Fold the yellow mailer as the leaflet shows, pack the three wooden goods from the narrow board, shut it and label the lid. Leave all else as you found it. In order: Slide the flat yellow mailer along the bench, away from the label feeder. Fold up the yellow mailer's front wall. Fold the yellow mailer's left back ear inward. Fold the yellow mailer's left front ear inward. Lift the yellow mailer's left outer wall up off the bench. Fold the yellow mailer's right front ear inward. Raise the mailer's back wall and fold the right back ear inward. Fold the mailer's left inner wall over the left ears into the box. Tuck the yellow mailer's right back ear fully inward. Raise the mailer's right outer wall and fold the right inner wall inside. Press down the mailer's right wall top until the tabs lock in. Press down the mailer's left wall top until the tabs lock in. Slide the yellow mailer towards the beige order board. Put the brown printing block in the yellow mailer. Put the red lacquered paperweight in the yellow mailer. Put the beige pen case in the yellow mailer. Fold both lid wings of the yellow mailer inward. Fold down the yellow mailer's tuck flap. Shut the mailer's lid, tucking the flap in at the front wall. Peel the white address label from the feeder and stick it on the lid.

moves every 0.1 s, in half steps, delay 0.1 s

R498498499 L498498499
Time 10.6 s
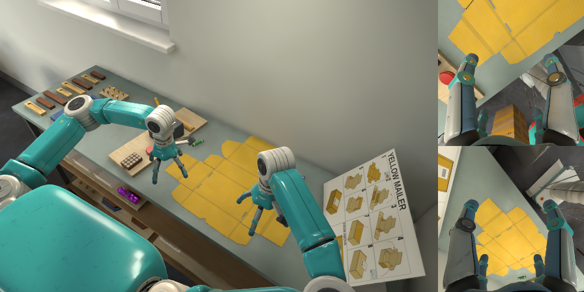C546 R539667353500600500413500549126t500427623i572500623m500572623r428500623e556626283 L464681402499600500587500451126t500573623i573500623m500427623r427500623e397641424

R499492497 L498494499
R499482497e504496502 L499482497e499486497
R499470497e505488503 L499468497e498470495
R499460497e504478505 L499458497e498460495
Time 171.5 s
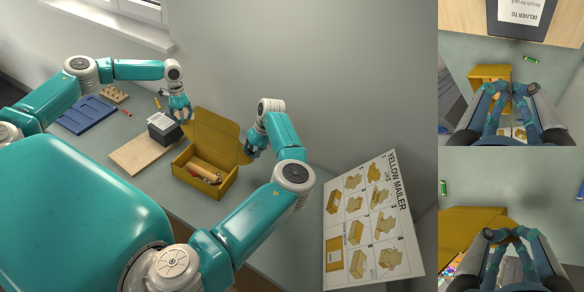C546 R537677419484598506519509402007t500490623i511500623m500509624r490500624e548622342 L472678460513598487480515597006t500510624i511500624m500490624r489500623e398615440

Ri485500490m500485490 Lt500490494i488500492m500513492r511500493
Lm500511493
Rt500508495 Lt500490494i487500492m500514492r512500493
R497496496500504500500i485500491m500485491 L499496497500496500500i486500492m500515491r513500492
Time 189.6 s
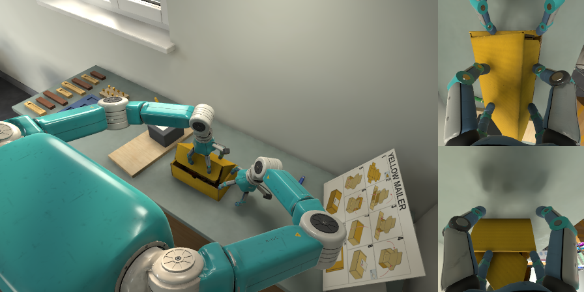C546 R523704400459587527410466475106t500440623i559500623m500560623r442500623e562635318 L497687417505600508522507403091t500553623i552500623m500448624r447500623e423639424

Rr502500501 L503502504503500499500r503500500
L501508503508500498500
L498514499514500491500t500498500r504500500
L496518495518500487500e482510513
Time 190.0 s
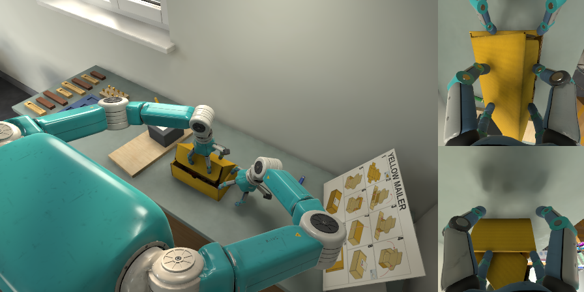C546 R523704400459587528410466475106t500440623i559500623m500560623r442500624e562635318 L497688417506599510522509403091t500552623i552500623m500448624r447500623e423639423

Rr501500500 L494520494524500485500
R503512499496500495500 L495520493524500485500
L494518490524500485500
L492516489521500486500
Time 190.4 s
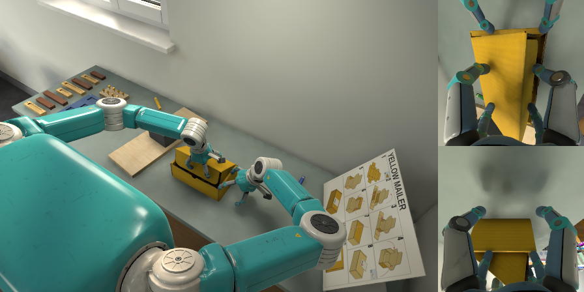C546 R523704399459587527410465475106t500440623i559500623m500560623r442500623e562635317 L496691415514596523523519404090t500552623i552500623m500448624r448500623e419642426

Rr501500501 L494512490517500489500
Rm500481502r500500501 L497508494
L498502499504500497500
Lr502500501
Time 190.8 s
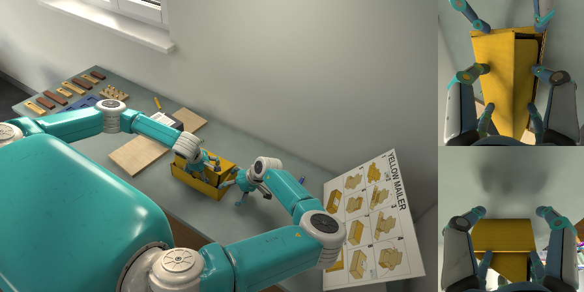C546 R523704399459587527410465475106t500440623i559500623m500559623r441500623e562635318 L494695413522591535525530408090t500551623i552500623m500448623r449500623e418644426

L501500503i499500500
Rr499500500 Lt500503500i503500500m500497500r498500501
Rm500481501 L499502497501500498500t500512500i512500500m500488499r489500500
L495504493504500497500t500514500i512500500r487500500
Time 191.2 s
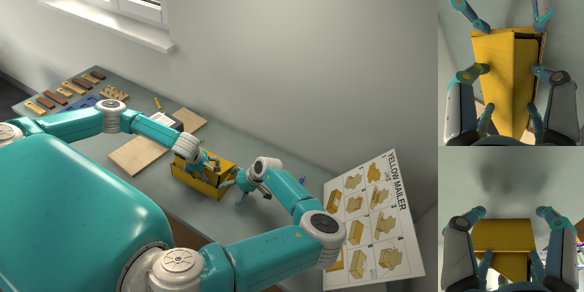C546 R523704399459587527410465475106t500440623i559500623m500559623r441500624e562635318 L494695413523591536525530408093t500553623i554500623m500446624r448500624e418644426

L490506485t500511499i508500499m500493499r488500499
L486506479t500503500i502500500m500498500r495500500
Rr498500500 L487510477t500499500r500500499
L489516478t500498500i497500501r502500500
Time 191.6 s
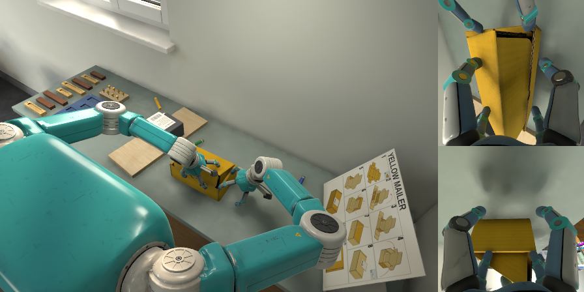C546 R523704400459587527410465475106t500440623i559500623m500560623r441500624e562635318 L492696410524590538526532409116t500565623i566500622m500436622r435500623e417646426

Rm500481501r500500499 L489522478
R503512499 L490526481i494500501m500503501e497510496
L494526486m500504501
L497524489i493500501
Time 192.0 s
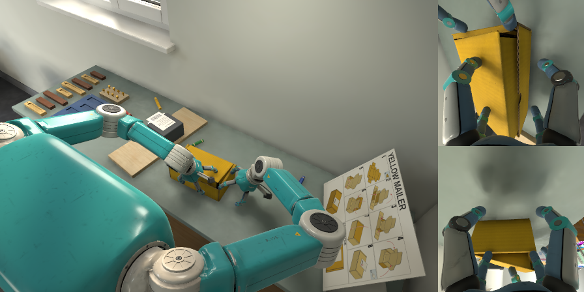C546 R523704400458587526410465475106t500440623i559500623m500560623r441500623e562635318 L490701406524590538526532409114t500563623i566500622m500435623r437500623e416649425

L497522494i493500501m500504501
L499516497m500504501
L500508500i494500501m500504501
Lm500504501
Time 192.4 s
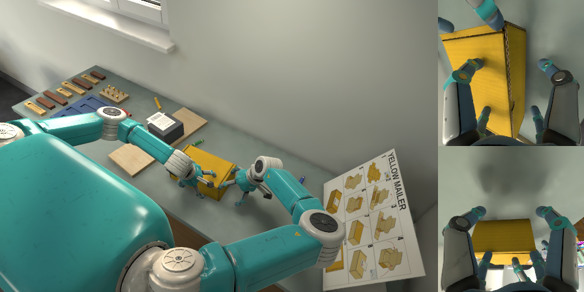C546 R523704400458587526410464475106t500440623i559500623m500560623r440500623e562635318 L490705405524590537526531409113t500563623i563500623m500436623r437500623e416651424

Li495500502
Lm500505501
R503508499t500504500i496500500m500488501r505500500 L499498502i495500502
R503486499t500512500i488500500m500496501r513500501 L495476502
R501456498t500512500i488500500m500499500r514500500 L487448507i495500501
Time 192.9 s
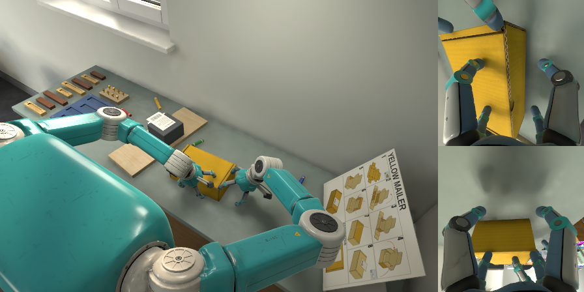C546 R523704400458587526410464475105t500441623i559500623m500559623r441500623e562635318 L489705405524590537525531409112t500563623i562500623m500438623r437500623e416651424

R492422489i488500500r513500500 L459438526i500500499m500499500
R483402477t500504500i488500500r512500500 L424444541i503500499m500497499e432470552
R480412474t500503500i488500500m500502500r512500500 L406452550i504500499e412470555
R484434478t500505500i488500500r512500500 L405454551e405472547
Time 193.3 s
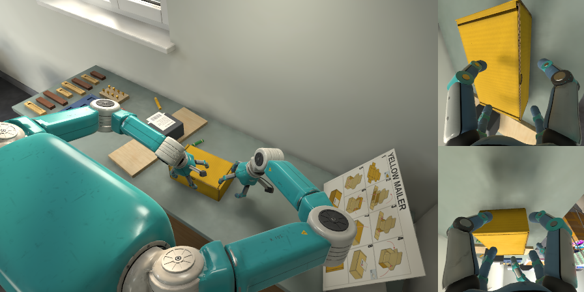C546 R522690397461588526409467475092t500453623i545500623m500558623r457500623e564626315 L481694411524590537525531408110t500563623i559500624m500440624r437500623e408646431

R492462485t500507500i488500500r512500500 L407456552e397472540
Rt500511500i488500500r512500500 L407458550e397470531
Rt500512500i488500500r512500500 L421464542i501500500e408468524
Rt500512500i488500500r511500500 L440472532
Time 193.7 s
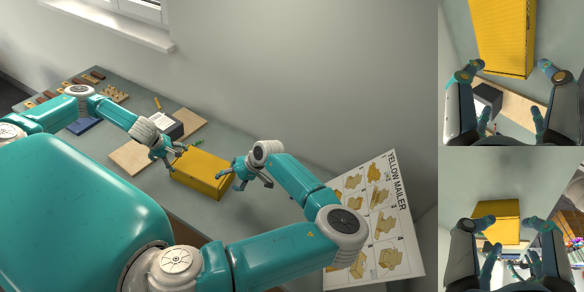C546 R520681394461588526409467476086t500460623i531500623m500559623r470500623e565621312 L460685422524590537525531408112t500563623i562500623m500438623r437500623e386639440

Rt500512500i495500500r505500500 L468484517
Rt500512500i495500500r505500500 L488494505
R498498499t500502499i495500498m500494500r505500498
Rt500511495i479500491m500475499r520500491
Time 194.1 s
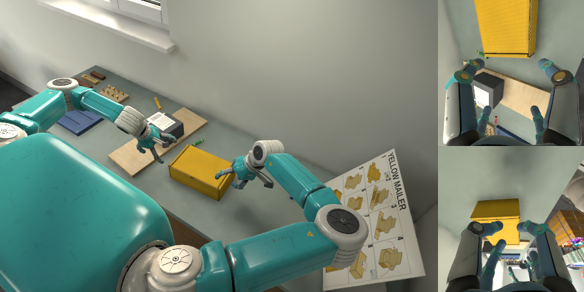C546 R520682394461588526409467476071t500475623i522500623m500559623r479500623e565621312 L452681427524590537525531408112t500563623i563500623m500438623r437500623e376636442

Rt500504500i498500500m500494500r501500500
Rt500502501i503500502m500492500
Rt500499503m500491500r491500504 Li501500500m500499500r499500500
Rt500500501 Lt500502501i508500498m500497501r492500499
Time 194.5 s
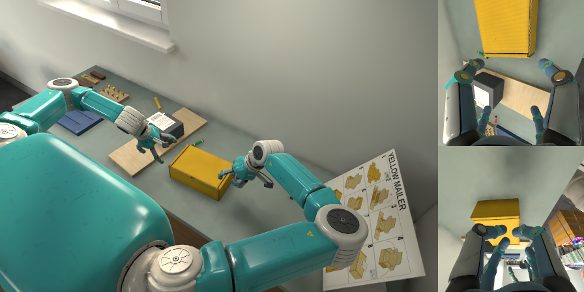C546 R520682394461588526409467476052t500481622i514500621m500547623r486500621e565621313 L452681427523590537525531408112t500563623i563500623m500438623r437500623e376636442

Rm500488500 Lt500506501i517500495m500494501r479500494
Rm500488500 Lt500508500i526500490m500492500r476500491
Rm500487500 Lt500507500i526500488m500493500r478500490
Rm500487500 Li518500489r486500491
